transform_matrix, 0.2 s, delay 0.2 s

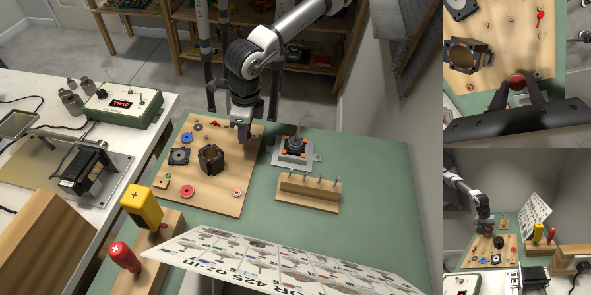R 643 145 80, 0 0 -100, -100 -1 0, 37. Base. Camera 1103 255 612, -58 -23 -78, -29 96 -7
matrix: 0.009 -1.000 0.002 0.643 -1.000 -0.009 0.004 0.145 -0.004 -0.002 -1.000 0.080; gripper: 0.037
base: 0.000 0.000 0.000

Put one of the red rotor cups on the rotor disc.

matrix: 0.009 -1.000 -0.002 0.630 -1.000 -0.009 0.003 0.218 -0.003 0.002 -1.000 0.152; gripper: 0.033
